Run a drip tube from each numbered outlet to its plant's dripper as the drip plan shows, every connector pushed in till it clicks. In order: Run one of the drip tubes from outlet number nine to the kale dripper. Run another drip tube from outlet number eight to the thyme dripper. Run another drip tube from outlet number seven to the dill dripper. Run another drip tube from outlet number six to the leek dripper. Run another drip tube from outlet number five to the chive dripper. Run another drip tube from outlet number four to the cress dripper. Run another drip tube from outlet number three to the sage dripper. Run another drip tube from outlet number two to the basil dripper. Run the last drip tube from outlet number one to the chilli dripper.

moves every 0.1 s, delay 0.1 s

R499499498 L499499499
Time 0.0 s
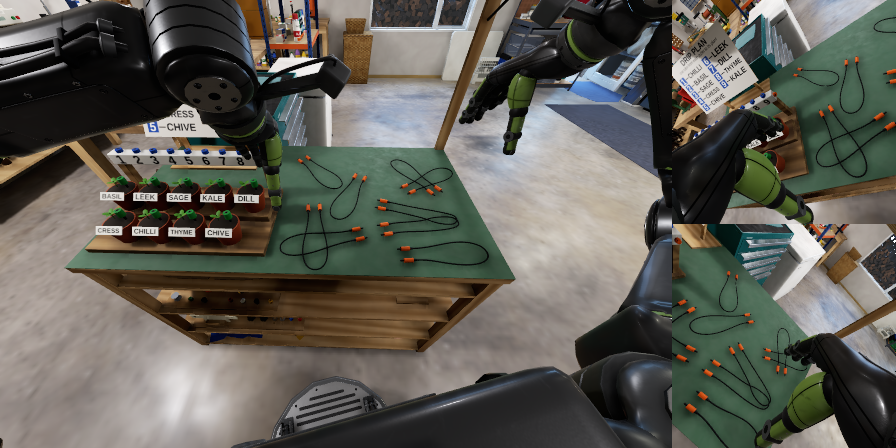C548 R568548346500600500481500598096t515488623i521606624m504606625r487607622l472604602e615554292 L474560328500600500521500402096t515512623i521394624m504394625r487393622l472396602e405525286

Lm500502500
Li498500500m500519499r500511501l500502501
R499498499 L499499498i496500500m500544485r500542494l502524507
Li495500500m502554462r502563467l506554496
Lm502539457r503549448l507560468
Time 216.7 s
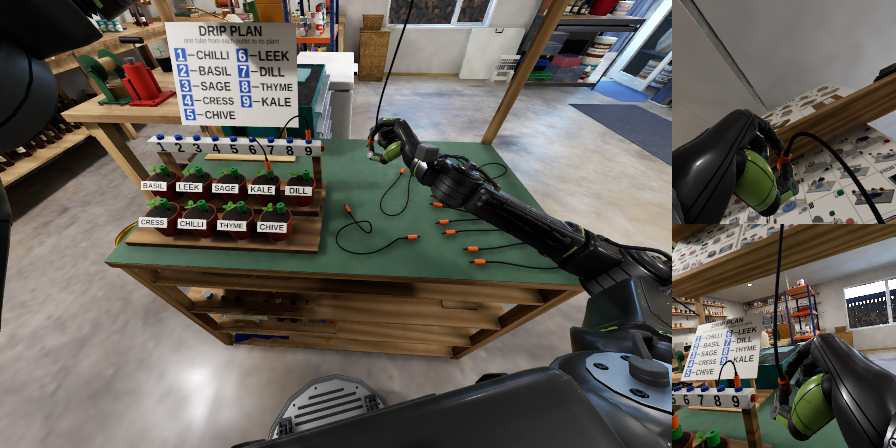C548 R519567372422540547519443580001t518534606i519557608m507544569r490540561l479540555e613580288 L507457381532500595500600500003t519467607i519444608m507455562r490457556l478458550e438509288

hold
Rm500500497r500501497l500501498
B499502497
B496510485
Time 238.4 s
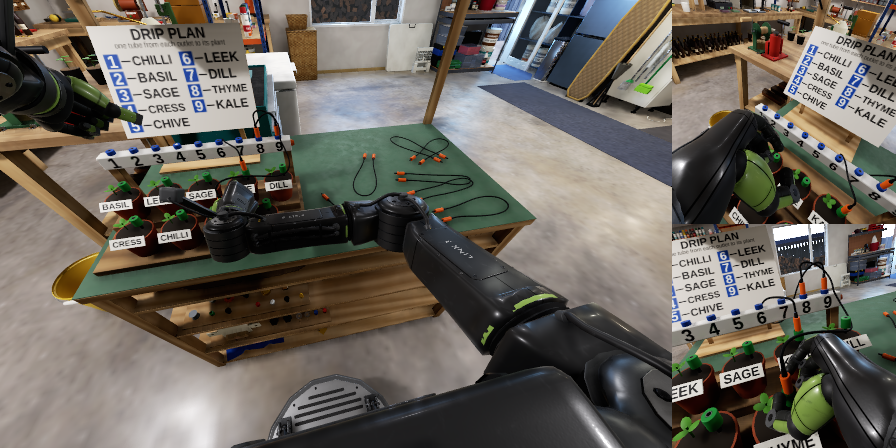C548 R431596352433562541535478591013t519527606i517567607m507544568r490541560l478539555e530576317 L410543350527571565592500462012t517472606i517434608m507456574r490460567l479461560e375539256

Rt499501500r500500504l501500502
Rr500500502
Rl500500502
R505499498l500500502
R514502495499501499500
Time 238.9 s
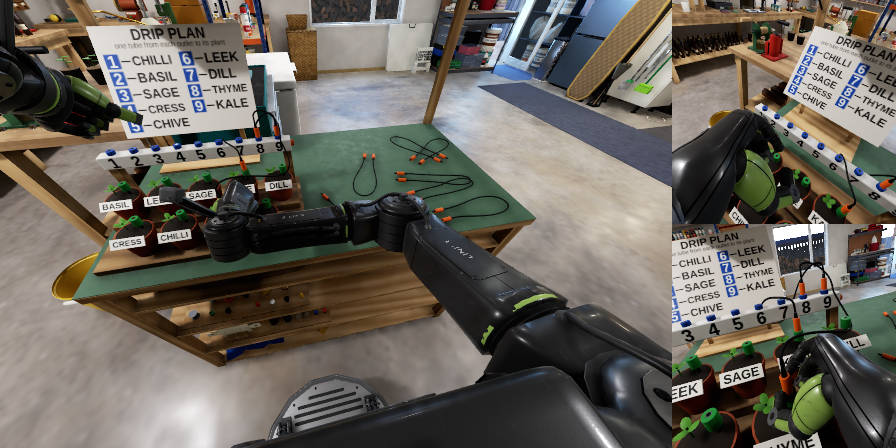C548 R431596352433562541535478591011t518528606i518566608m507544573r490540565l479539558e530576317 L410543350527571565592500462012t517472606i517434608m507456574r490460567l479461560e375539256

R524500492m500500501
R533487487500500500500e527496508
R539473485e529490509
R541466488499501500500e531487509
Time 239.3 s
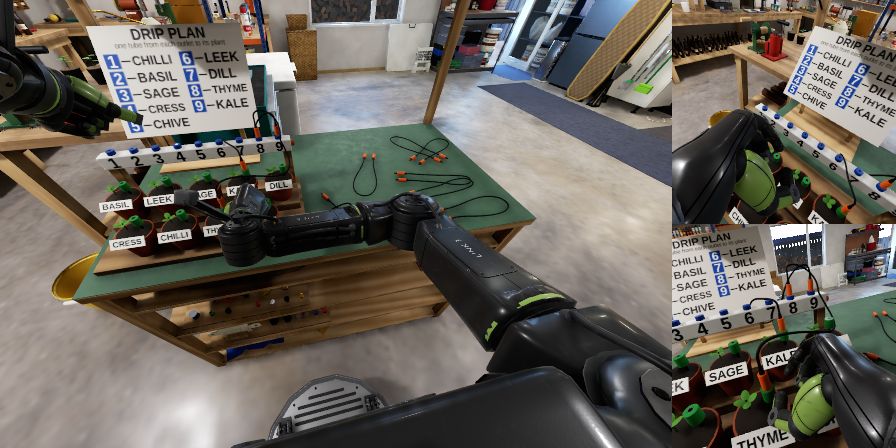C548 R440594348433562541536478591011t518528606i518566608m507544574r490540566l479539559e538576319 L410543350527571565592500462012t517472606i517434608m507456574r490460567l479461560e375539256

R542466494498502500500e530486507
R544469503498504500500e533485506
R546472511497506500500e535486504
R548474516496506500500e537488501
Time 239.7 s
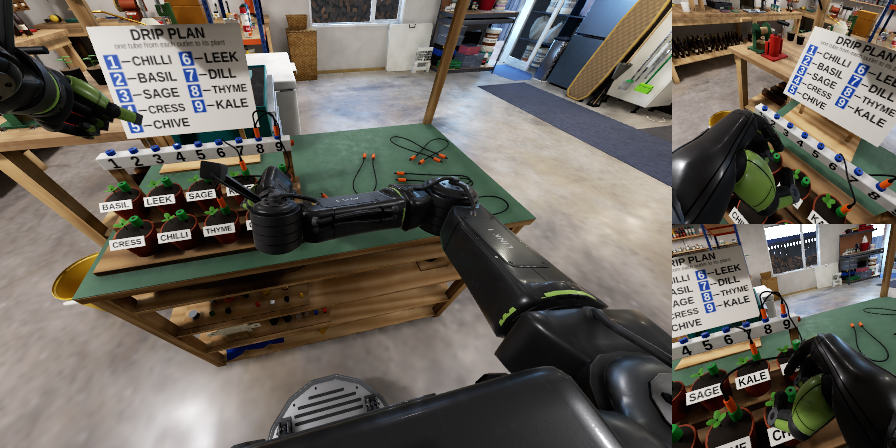C548 R458580346435563542539480590011t518528606i518566608m507544574r490540566l479539559e551570323 L410543350527571565592500462012t517472606i517434608m507456574r490460567l479461560e375539256

R547476518496506501500e539487499
R547477518496507501500
R547477518496507500500
R547477518496507500500
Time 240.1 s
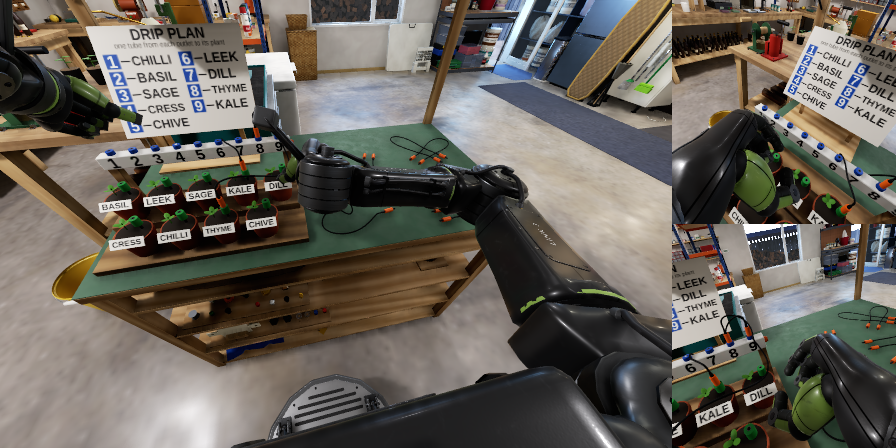C548 R479570353438565544548486587011t518528606i518566608m507544574r490540566l479539559e568565322 L410543350527571565592500462012t517472606i517434608m507456574r490460567l479461560e374539256

R547477518497506500500e535488491
R548477518497506500500e534486489
R547477517496507501500e532486488
R547476517496507501500
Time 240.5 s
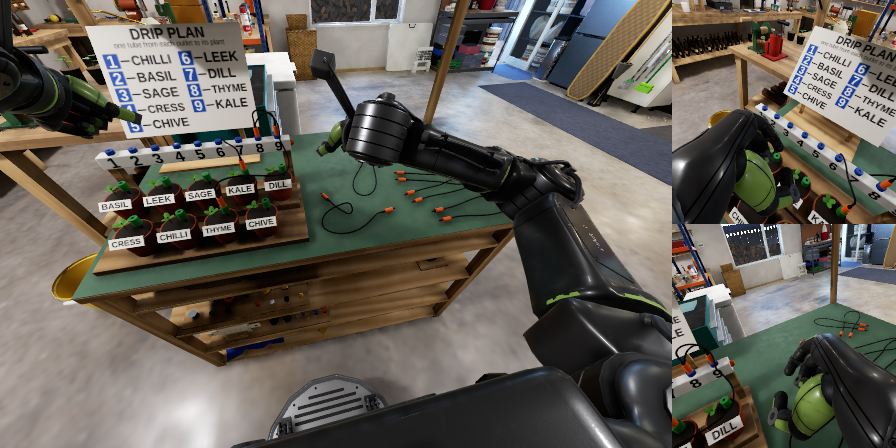C548 R500560362442567547556491582011t518528606i518566608m507544574r490540566l479539559e583560318 L410543350527571565592500462012t517472606i517434608m507456574r490460567l479461560e374539256

R547477518496507500500
R546477518496506500500
R547477518496507501500
R547477518497507501500
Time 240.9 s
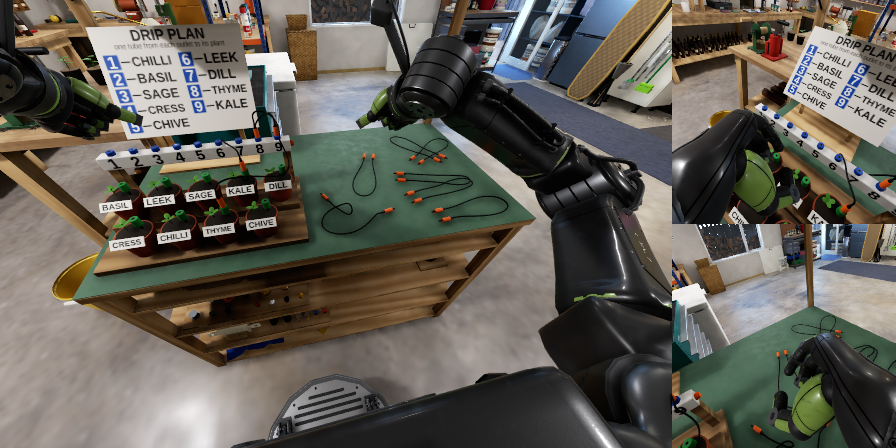C548 R520551369446570548564497577011t518528606i518566608m507544574r490540566l479539559e595556312 L410544350527571565592500462012t517472606i517434608m507456574r490460567l479461560e374540256

R540480515497506500500
R521489507
Re502495498
hold
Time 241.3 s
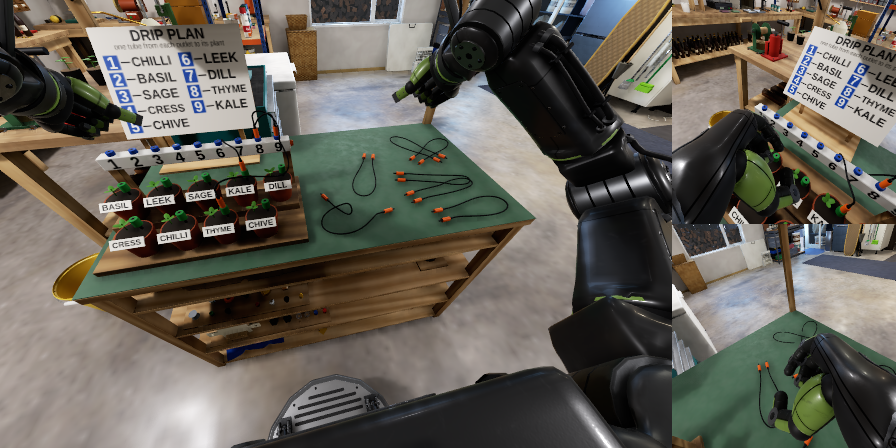C548 R536544376450571548570501572011t518528606i518566608m507544574r490540566l479539559e600553309 L410544350527571565592500462012t517472606i517434608m507456574r490460567l479461560e374540256

hold
hold
hold
hold
hold
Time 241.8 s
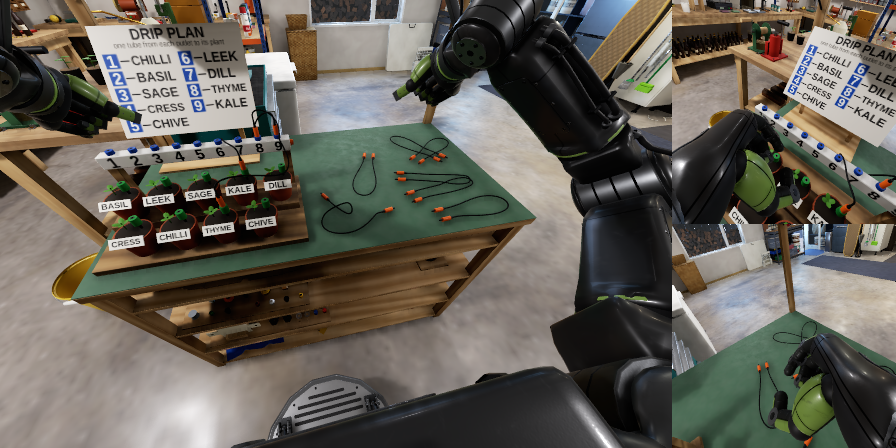C548 R536543376450571549570500571011t518528606i518566608m507544574r490540566l479539559e600551308 L410543350527571565592500462012t517472606i517434608m507456574r490460567l479461560e374539256

R499500498
hold
R500499499
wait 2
B506500500
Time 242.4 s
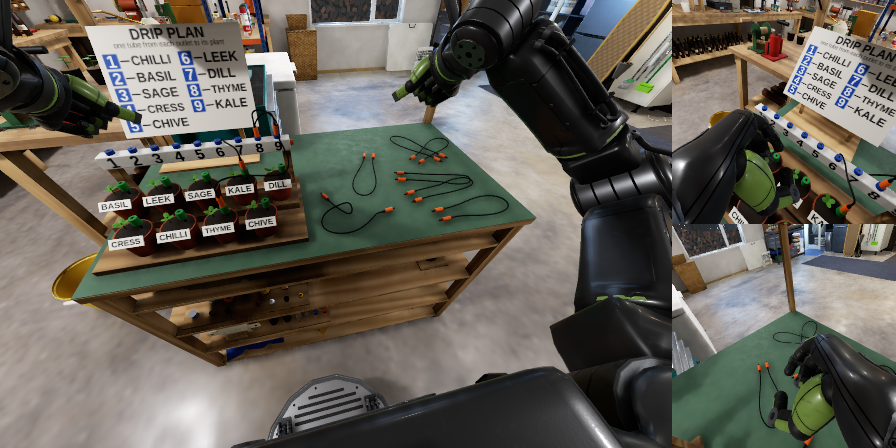C548 R536543376450571549570500571011t518528606i518566608m507544574r490540566l479539559e600551308 L410543350527571565592500462012t517472606i517434608m507456574r490460567l479461560e374539256

B517501500
B528502499
B530503499
B523502500
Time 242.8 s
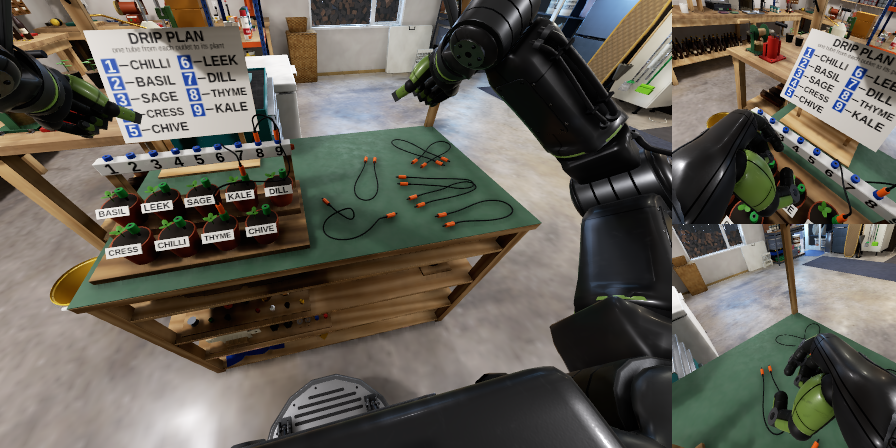C548 R536543376450571549570500571011t518528606i518566608m507544574r490540566l479539559e600551308 L410542350527571565592500462012t517472606i517434608m507456574r490460567l479461560e374539256

hold
hold
hold
L502497496500500500500
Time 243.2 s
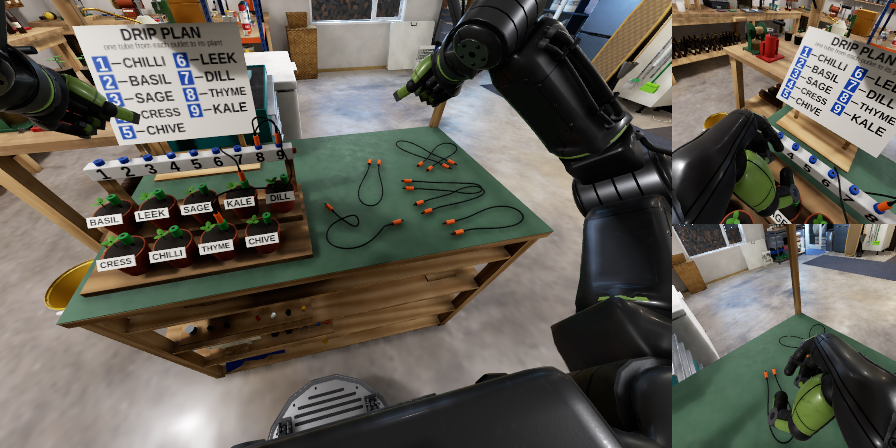C548 R536543374450571549570500571011t518528606i518566608m507544574r490540566l479539559e601551307 L410543348527571565592500462012t517472606i517434608m507456574r490460567l479461560e374539255

hold
hold
hold
hold
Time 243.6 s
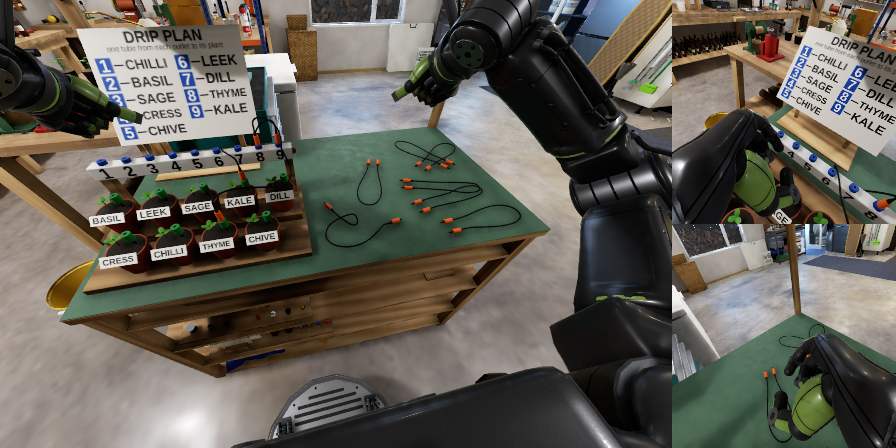C548 R536544376450572549570500572011t518528606i518566608m507544574r490540566l479539559e600551308 L410543350527572564592499462012t517472606i517434608m507456574r490460567l479461560e375539256

hold
hold
L510497503499506505500t500501500i500499500
L520495508499512511500
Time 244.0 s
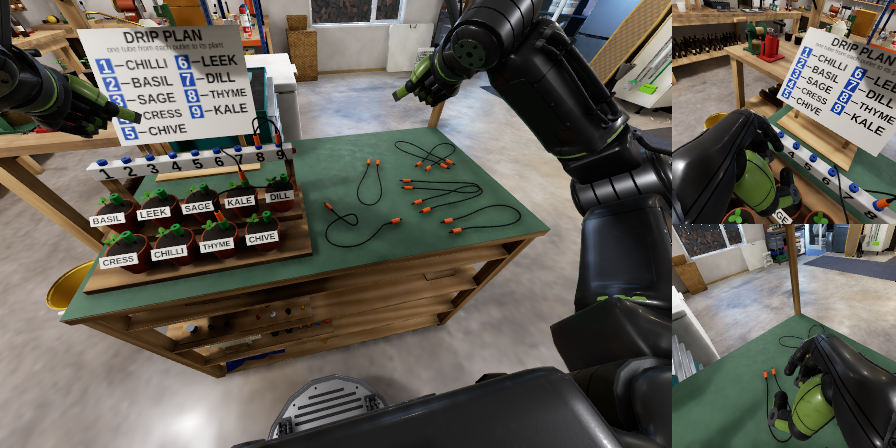C548 R536543375450571549570500571011t518528606i518566608m507544574r490540566l479539559e600551309 L410543350527572564592500461012t517472606i517434608m507456574r490460567l479461560e374539256

L524494510499514513500
L525493508499514513500
L525494507499514513500
L524495507499514512500
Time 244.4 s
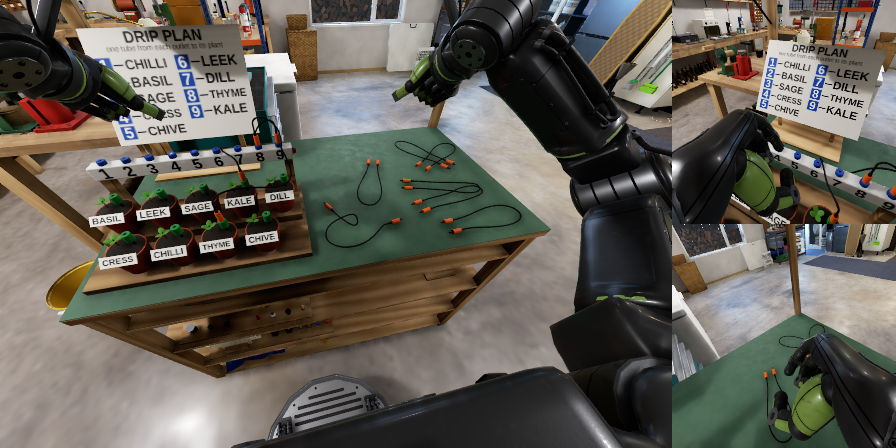C548 R536543376450572549570500572011t518528606i518566608m507544574r490540566l479539559e600551308 L421541354525578557580516442013t517473606i517433608m507456574r490460567l479461560e377537261

L523497508499514512500
L523499508499514513500e509492510
L524501508499514513500
R500499499 L524503507499514512500
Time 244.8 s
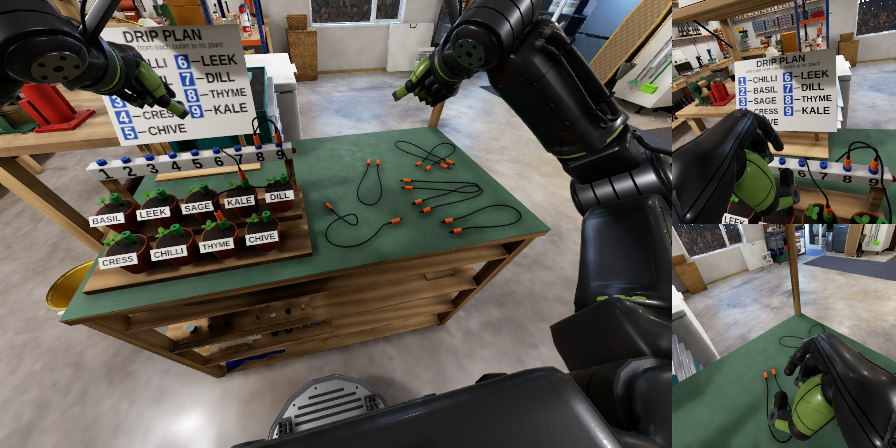C548 R536543376450571549570500571011t518528606i518566608m507544574r490540566l479539559e600551308 L431540357521584550561529426013t517473606i517433608m507456574r490460567l479461560e381534266

L524505507499514512500
L524507508499514512500
L524510508499514512500
L524512507498514512500
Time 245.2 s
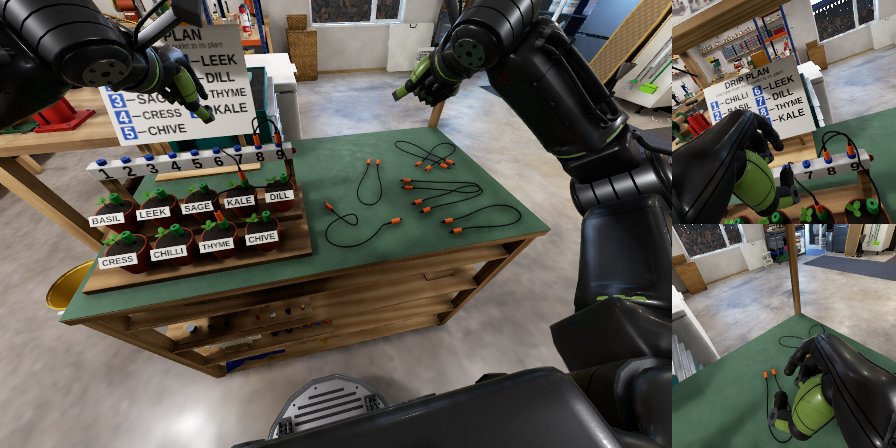C548 R536543376450571549570500571011t518528606i518566608m507544574r490540566l479539559e600551308 L442543361515588544538536415013t517473606i517433608m507456574r490460567l479461560e386533272

L524513507498514512500
L524513507499515512500e511498511
L523515507499514512500
L524516507499514513500
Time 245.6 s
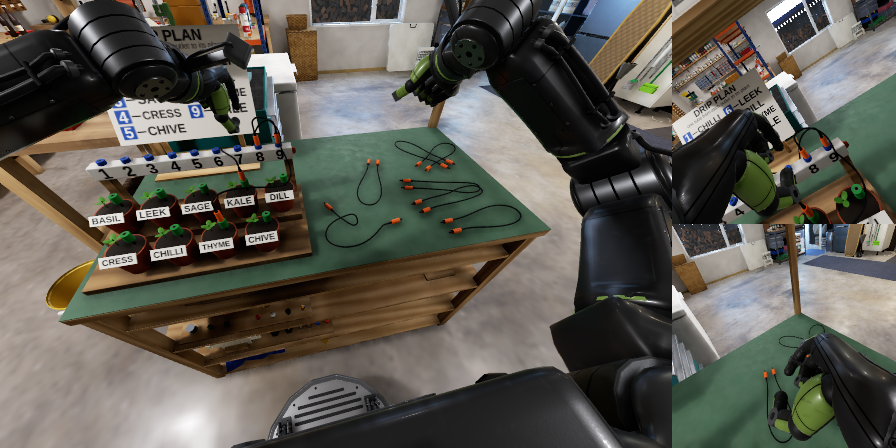C548 R536543376450571549570500571011t518528606i518566608m507544574r490540566l479539559e600551308 L452550365507592539511539408013t517473606i517433608m507456574r490460567l479461560e391533277

L524519507499514513500
L523519507499514512500
L523522507499514512500
L524523507499514512500
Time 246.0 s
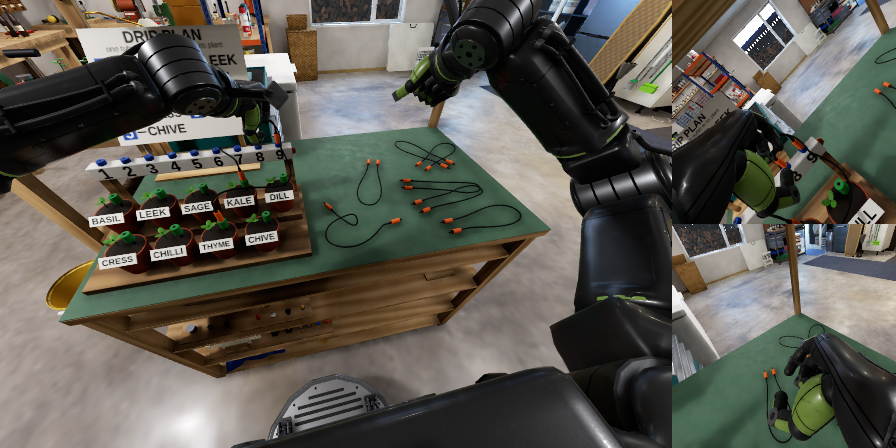C548 R536543375450571549570500571011t518528606i518566608m507544574r490540566l479539559e600551308 L462559368496593537484536408013t517473606i517433608m507456574r490460567l479461560e397534283

L524525507499514512500e517503513
L524527507499514512500
L523528507499514512500
L523531507499514512500
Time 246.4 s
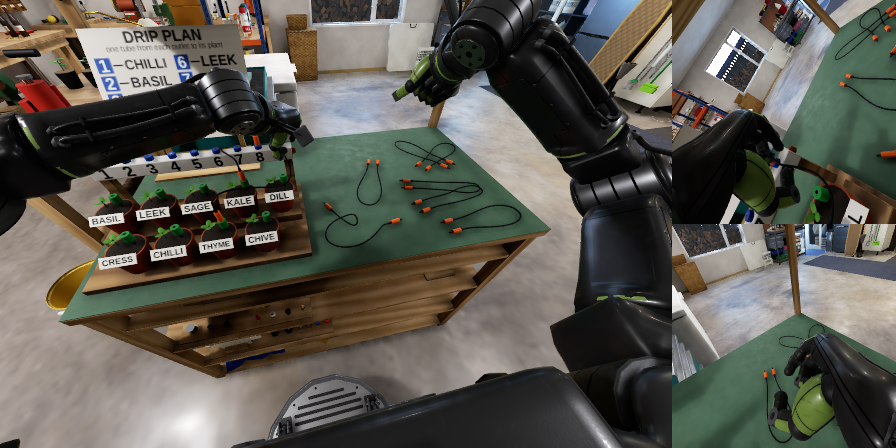C548 R536543375450571549570500571011t518528606i518566608m507544574r490540566l479539559e600551308 L473571372486592537458528414013t517473606i517433608m507456574r490460567l479461560e404535289

L523533507499514512500
L524536506499515512500
L524536506499514511500e525512513
L523538506499514512500e527511512
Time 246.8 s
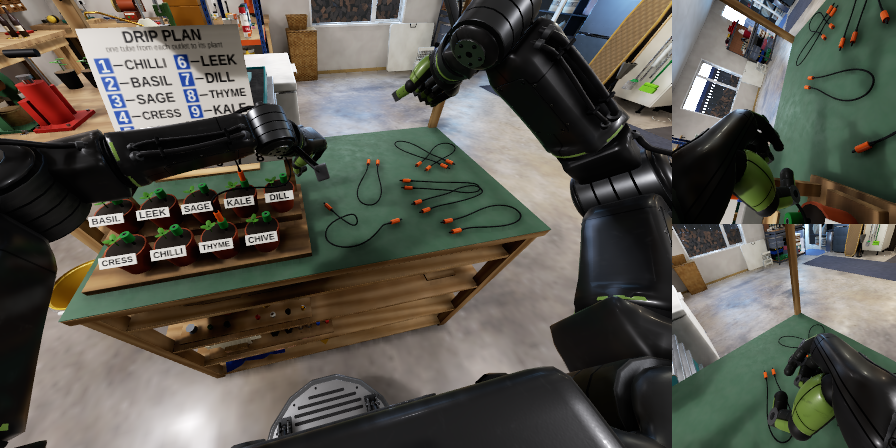C548 R536543375450571549570500571011t518528606i518566608m507544574r490540566l479539559e600551308 L485589376476589539434515427013t517473606i517433608m507456574r490460567l479461560e417542296

L522541506499514512500
L521545506499513511500
L515548504500509508500
L509547502500506504500
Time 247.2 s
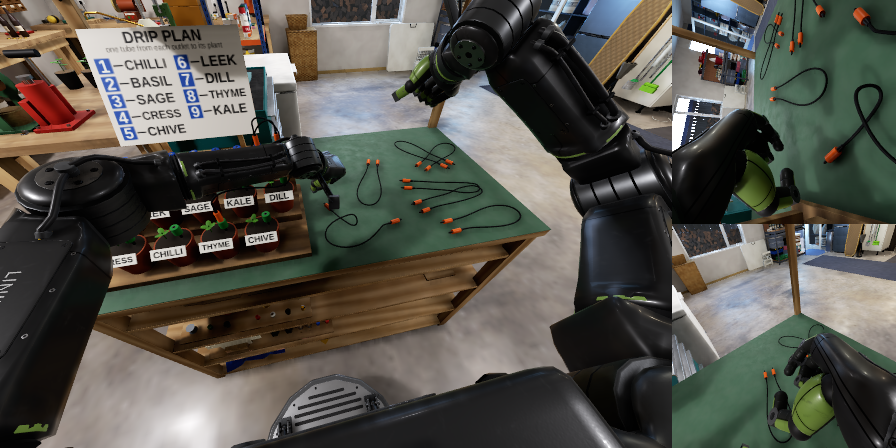C548 R536543375450571549570500571011t518528606i518566608m507544574r490540566l479539559e600551308 L493606379470586542421502439013t517473606i517433608m507456574r490460567l479461560e426548300

L503530500
L500508499501501500500e504503501
hold
hold
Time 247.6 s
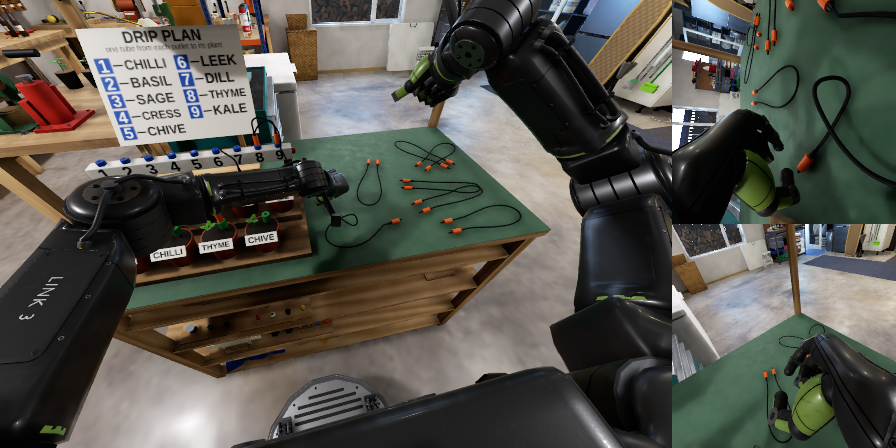C548 R535543375450571549570500571011t518528606i518566608m507544574r490540566l479539559e600551308 L494616380469585544418500442013t517473606i517433608m507456574r490460567l479461560e430555301

hold
hold
L498500499
L497500499
hold
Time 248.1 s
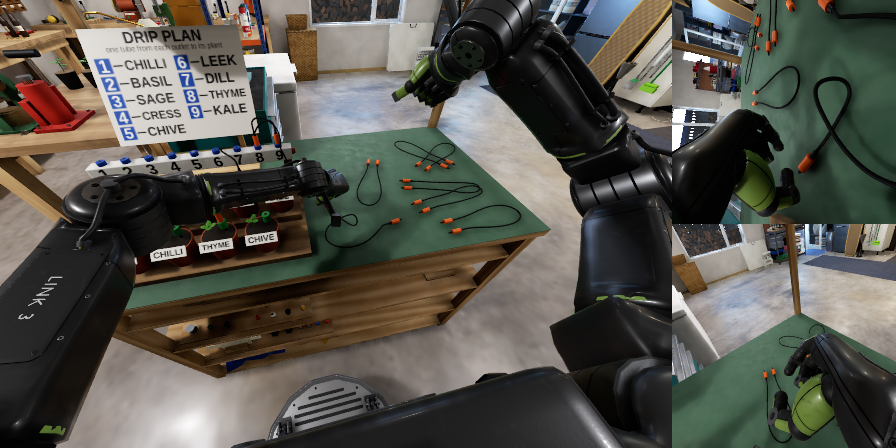C548 R535543375450571549570500571011t518528606i518566608m507544574r490540566l479539559e600551308 L494617380469585543418500442013t517473606i517433608m507456574r490460567l479461560e430555301

hold
hold
L499499499500499500500
L499501498
L499503497500498500500
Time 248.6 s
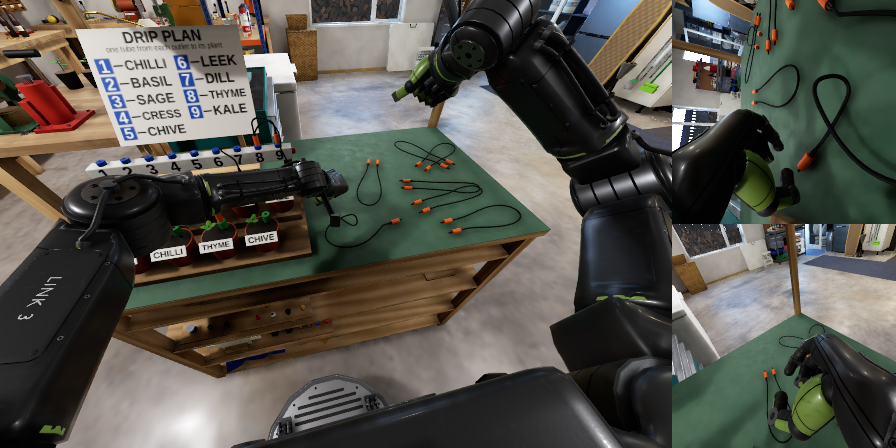C548 R535543375450571549570500572011t518528606i518566608m507544574r490540566l479539559e600551308 L494617380469585543419500442013t517473606i517433608m507456574r490460567l479461560e430555301

L498504497500498500500
L498504497500498500500
L498504497
L499504496500498500500
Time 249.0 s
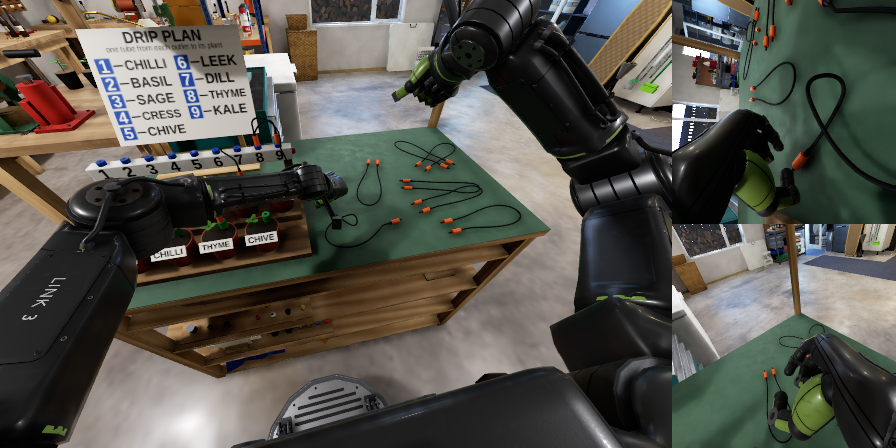C548 R535543375450571549570500571011t518528606i518566608m507544574r490540566l479539559e600551308 L493619379468585542420500440013t517473606i517433608m507456574r490460567l479461560e430556301

L498504497
L499504497500499500500
L499504498
L499504498
